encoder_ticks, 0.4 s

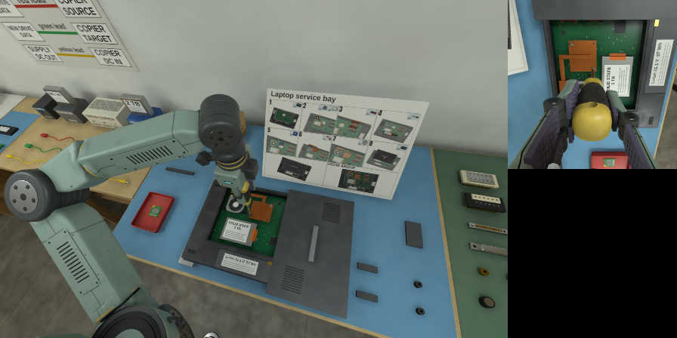R joints -58 118 63 116 53 99 -157, 575 -67 1055, 1 0 -100, -100 1 -1, 31. Torso joints 619. Base. Camera 342 -226 1562, 50 25 -83, 28 -95 -12
1383,3394,2760,3367,2647,3176,258,31,619,0,0,2048

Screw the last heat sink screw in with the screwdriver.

1446,3287,2708,3372,2700,3272,739,0,617,0,0,2048
